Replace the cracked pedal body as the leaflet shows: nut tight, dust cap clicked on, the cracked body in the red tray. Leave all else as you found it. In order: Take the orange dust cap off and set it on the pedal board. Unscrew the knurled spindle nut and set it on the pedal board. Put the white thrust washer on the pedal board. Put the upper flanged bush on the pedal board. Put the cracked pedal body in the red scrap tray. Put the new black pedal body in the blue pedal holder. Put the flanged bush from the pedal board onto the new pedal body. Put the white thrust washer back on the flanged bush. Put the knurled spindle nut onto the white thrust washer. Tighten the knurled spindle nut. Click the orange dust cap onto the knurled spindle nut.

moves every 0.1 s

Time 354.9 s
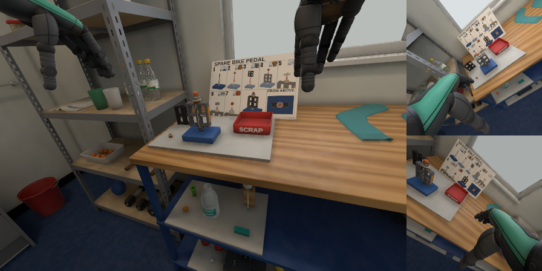C526 R540512324500600501540499592096t515488623i521606624m504606625r487607622l472604602e584497243 L440500335500600501461501408096t515512623i521394624m504394625r487393622l472396602e388516280 E524510

hold
R500496499 L500496499
R499489498e498492498 L499489497e502496504
R498480497501500500500e497483496 L499481496501500500500e503489504
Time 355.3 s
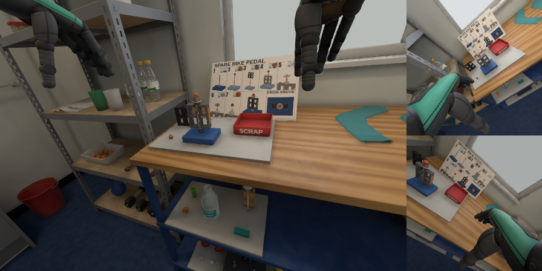C526 R540511324500600500540499592096t515488623i521606624m504606625r487607622l472604602e584497243 L440499335500600501461501408096t515512623i521394624m504394625r487393622l472396602e388517281 E524510

R498472496e495476494 L499474497e503482503
R499470497e493475495 L499471497501500500500e506479505
R500472499e493475495 L500472499e505478503
R501476501e494475494 L500476501e503478500
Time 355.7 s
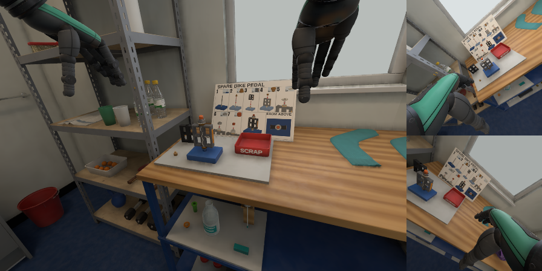C522 R543512330500600501540498592096t515488623i521606624m504606625r487607622l472604602e584502248 L444501342501600502460502408096t515512623i521394624m504394625r487393622l472396602e394523290 E524510

R501481501e495477494 L500479501e502480499
R500482501e496480495 L500482500e502482500
R500481500e496479496 L501481500e502482500
R500479501e495477495 L501479501e504480501
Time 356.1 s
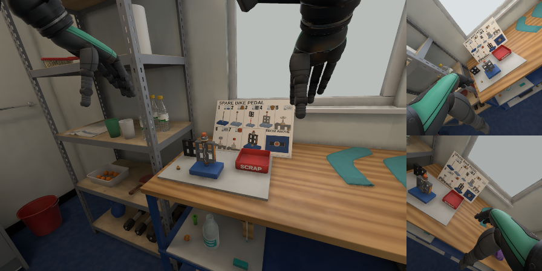C519 R546516335500600501541499591096t515488623i521606624m504606625r487607622l472604602e584504250 L446505347501600502460502408096t515512623i521394624m504394625r487393622l472396602e397527296 E524510

R501479501e494477495 L501479501e505481502
R501484501e495481497 L501483502499500500500e506485503
R501489502e498485498 L501488502e505489503
R501496503499500500500e499490499 L501495503e504495503
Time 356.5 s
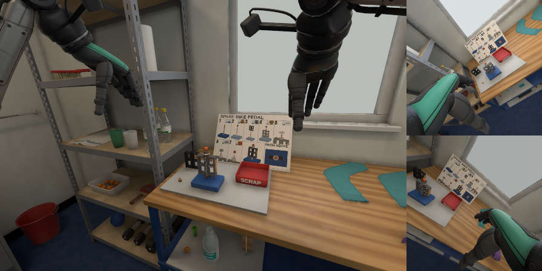C517 R548519339501600501541499591096t515488623i521606624m504606625r487607622l472604602e584505253 L449507352501600501460501409096t515512623i521394624m504394625r487393622l472396602e401529301 E524510

Le502500502
hold
hold
hold
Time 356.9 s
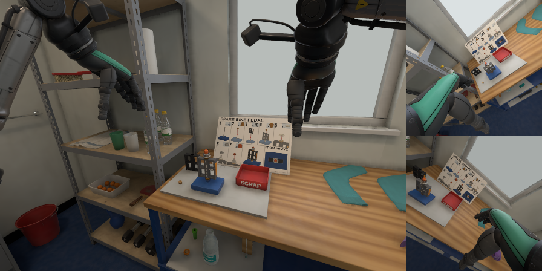C517 R549522341501600500541500591096t515488623i521606624m504606625r487607622l472604602e584506253 L449510354501600501460501409096t515512623i521394624m504394625r487393622l472396602e402532302 E524510

hold
R499499499501500501500
R497501500501500504500 L500499499
R495504502501501509500
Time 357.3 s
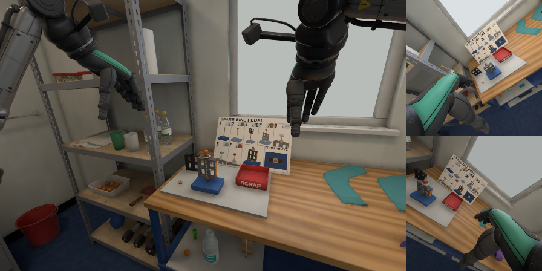C517 R548522341497600501541500591096t515488623i521606624m504606625r487607622l472604602e585507253 L449510354501600501460501409096t515512623i521394624m504394625r487393622l472396602e402532302 E524510

R492507503501502514500e507505499
R488510504501503519500e510507497
R484509504501504525500e512509497
R481508503500506531500e515515497
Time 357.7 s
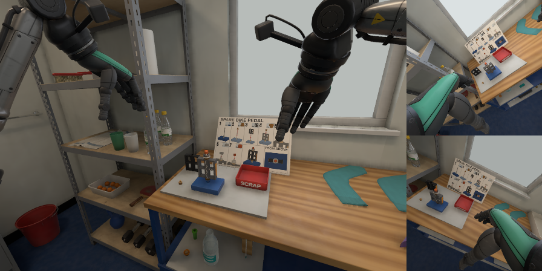C517 R542526343473596503543510590096t515488623i521606624m504606625r487607622l472604602e589510253 L449510354501600501460501409096t515512623i521394624m504394625r487393622l472396602e402532302 E524510

R478505503499508537500e517516495
R477500503497511542500e518518494
R478492502495513547500e519518492
R480483501492515552500e520519490
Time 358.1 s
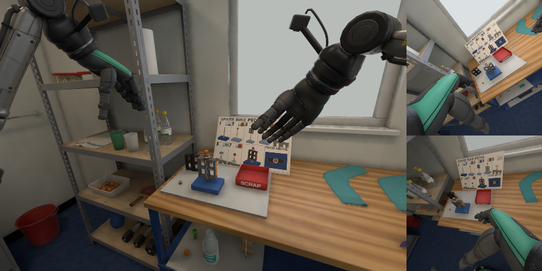C517 R531525344425566507542538583096t515488623i521606624m504606625r487607622l472604602e595517250 L449510354501600501460501409096t515512623i521394624m504394625r487393622l472396602e402532302 E524510

R483474501488516556500e519519490
R488463502484517560500e517516489
R495455502481518563500e516514488
R503448503477517565500e514511488
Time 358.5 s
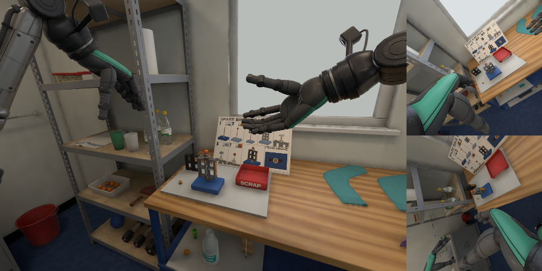C517 R525505346405483527503580559096t515488623i521606624m504606625r487607622l472604602e602524246 L449510354501600501460501409096t515512623i521394624m504394625r487393622l472396602e402532302 E524510

R510443503474515567500e511509490
R516445504472512568500e509504490
R521448504470509568500e507499490
R524457505468507568500
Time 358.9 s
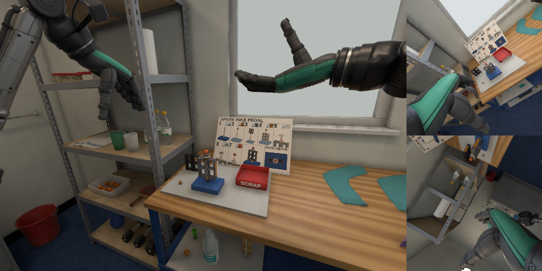C517 R534482349458431559433568531096t515488623i521606624m504606625r487607622l472604602e606525242 L449510354501600501460501409096t515512623i521394624m504394625r487393622l472396602e402532302 E524510

R526467505466505568500
R527481505466504567500
R527495505466504567500
R526509503466504566500e501491493
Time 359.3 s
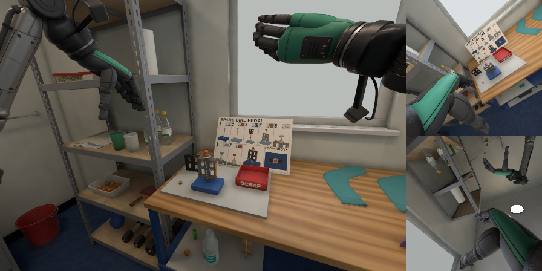C517 R547477353521460589402494520096t515488623i521606624m504606625r487607622l472604602e607522239 L449510354501600501460501409096t515512623i521394624m504394625r487393622l472396602e402532302 E524510

R523522500466505564500e501492494
R521532496467508562500e501491493
R519541492468512558500e501490492
R520549487470516554500e502493492
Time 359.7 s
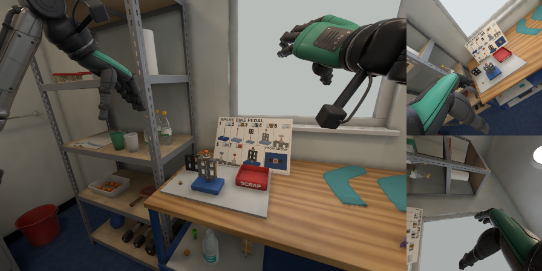C517 R557494351537531588440436548096t515488623i521606624m504606625r487607622l472604602e608519236 L449510354501600501460501409096t515512623i521394624m504394625r487393622l472396602e402532302 E524510

R524552482472519550500e503495491
R528552478474523544500e504499492
R533552474475526538500e506503491
R537550471476528533500e506504491
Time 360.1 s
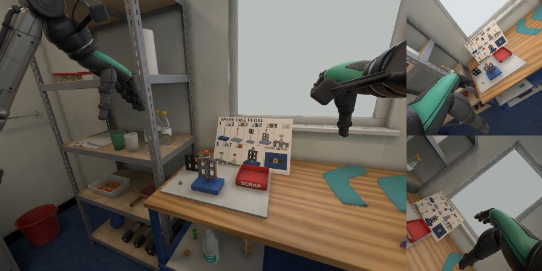C517 R567515342528574561495437578096t515488623i521606624m504606625r487607622l472604602e610519232 L449510354501600501460501409096t515512623i521394624m504394625r487393622l472396602e402532302 E524510

R539547469478528527500e507506490
R539544468480527522500e507506489
R538539467481526518500e507508490
R535534468483524515500
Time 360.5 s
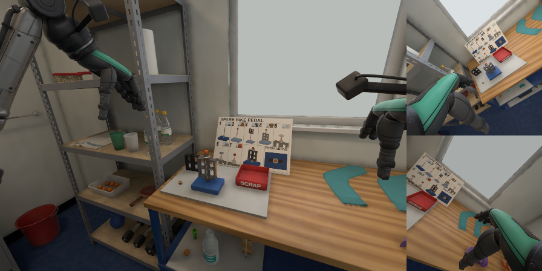C517 R582534328515595529545468583096t515488623i521606624m504606625r487607622l472604602e613522227 L449510354501600501460501409096t515512623i521394624m504394625r487393622l472396602e402532302 E524510

R530529470485520512500
R524523473487517509500
R519517477489514507500
R514513482491510505500
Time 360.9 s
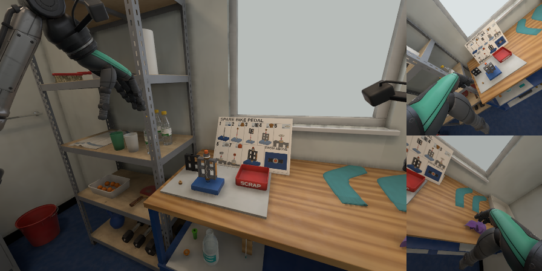C517 R593546314504600506570493571096t515488623i521606624m504606625r487607622l472604602e616525223 L449510354501600501460501409096t515512623i521394624m504394625r487393622l472396602e402532302 E524510

R509508488494507503500
R504504494
R501501498499501500500
hold
R500499500
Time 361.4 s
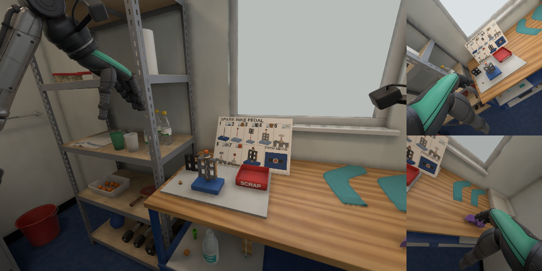C517 R594547312502600502573497569096t515488623i521606624m504606625r487607622l472604602e616526222 L449510354501600501460501409096t515512623i521394624m504394625r487393622l472396602e402532302 E524510

hold
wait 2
Ri499500500m500496500
Ri498500500m500476497r500484501l500495503
Ri496500500m501450480r500456492l502471507
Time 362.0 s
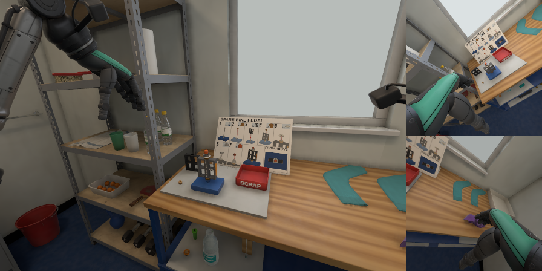C517 R594547312502600502573497569096t515488623i520606624m504597625r488602622l472603603e616526222 L449510354501600501460501409096t515512623i521394624m504394625r487393622l472396602e402532302 E524510

Ri495500500m502446457r502439465l507442491
Rm502468458r503455448l507443462
Rm501489475r502481461l503470453
Rl501495472
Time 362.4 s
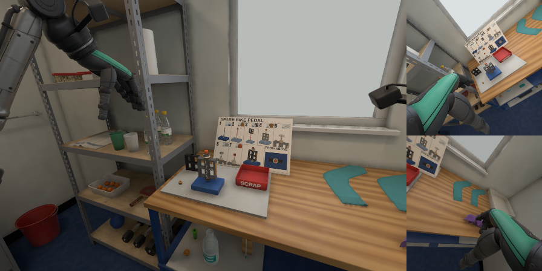C517 R594547312502600502573497569071t515488623i515604624m506544579r490540574l478537571e616526222 L449510354501600501460501409096t515512623i521394624m504394625r487393622l472396602e402532302 E524510

Rm500499495l500502489
R500500500t500501501i500498501r500501495l500501496
R500505500t500507501i500493501
R500512500t500512501i500488501
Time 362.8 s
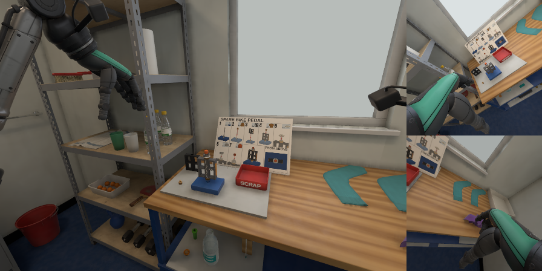C517 R594548312502600502573497569067t515489623i515600625m506543575r490540567l478539560e616526222 L449510354501600501460501409096t515512623i521394624m504394625r487393622l472396602e402532302 E524510

R500520500t500514501i500488500
R500525500i500489500
R501523499i500489500
R500518499t500503499i500489500
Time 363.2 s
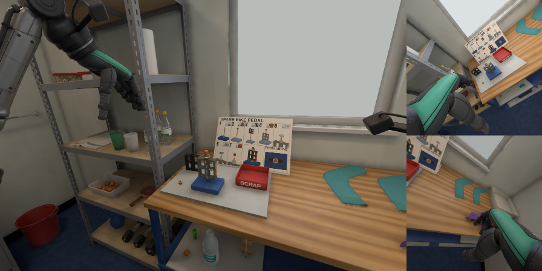C517 R595558312502600502573497569044t515504625i515582626m506543574r490540566l478539560e617530221 L449510354501600501460501409096t515512623i521394624m504394625r487393622l472396602e402532302 E524510

R500510499t500508500i500489500
Rt500510500i500488500
R500500500t500509500i500488500
Rt500509500i500494500
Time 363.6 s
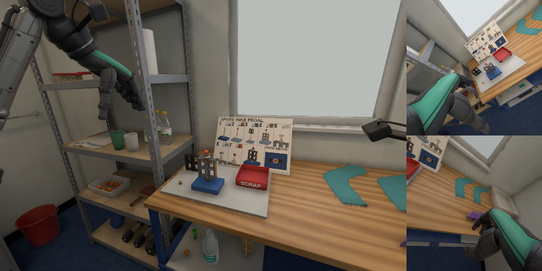C517 R595560312502600502573497569026t515515625i515568626m506543574r490540566l478539560e618531221 L449510354501600501460501409096t515512623i521394624m504394625r487393622l472396602e402532302 E524510

Rt500509500i500496500
Rt500511500
Rt500504499i500494499
Rt500502499i500499499
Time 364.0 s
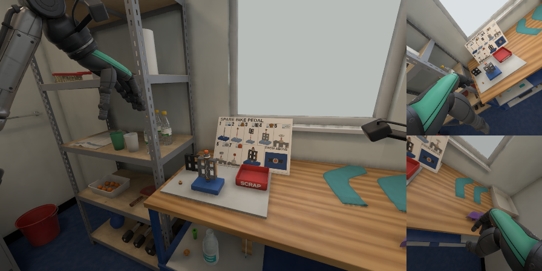C517 R595560312502600502573497569014t515524624i516563625m506543574r490540566l478539560e618531221 L449510354501600501460501409096t515512623i521394624m504394625r487393622l472396602e402532302 E524510

Rt500504500 B502502502
Rt501516496i502487496m500500498r500500498l501500499 B506506505
R499500501499500499500t502529490i504473489m500500497r500500497l501500497 B511510509
Rt500499500i499504501m500500501r500499500l500499500 B516515514
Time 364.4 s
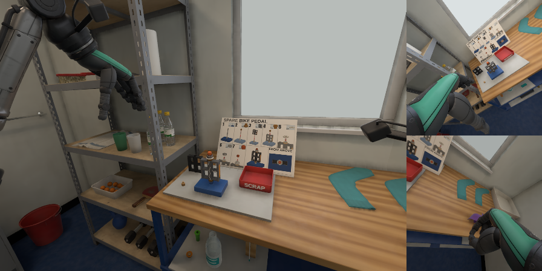C517 R594560312503600502573497569000t516540620i520550621m506543572r490540564l479539558e618531220 L449509354501600501460502409096t515512623i521394624m504394625r487393622l472396602e403532302 E524510

R499500503t499489504m500500502r500500501 B521520518
Rl500500502 B526525522
Ri498505501 B529529525
B532532528
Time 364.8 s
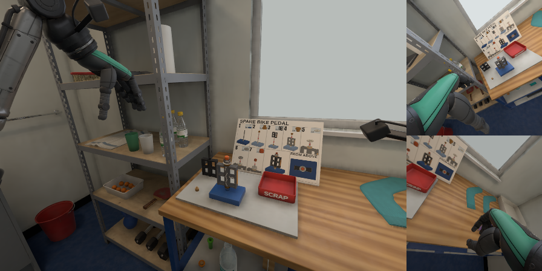C517 R595560312503600502573497569010t515529625i515564625m506543574r490540566l479539560e618531218 L449510354501600501460501409096t515512623i521394624m504394625r487393622l472396602e403532301 E524510

R499500501500500500500 B535535531
B538537533
B540539535
B541540536
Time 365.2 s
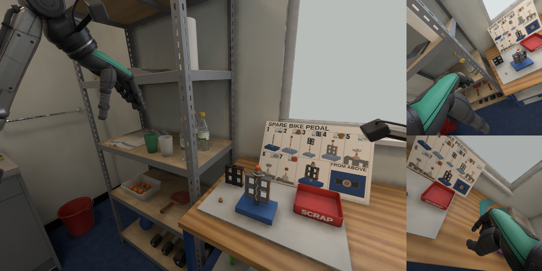C517 R595560312503600502573497569011t515528625i515565625m506543574r490540566l479539560e618531217 L449510354501600501460501409096t515512623i521394624m504394625r487393622l472396602e404532301 E524510

B542541536
B541541535
R499499499 B540540535
B539539534
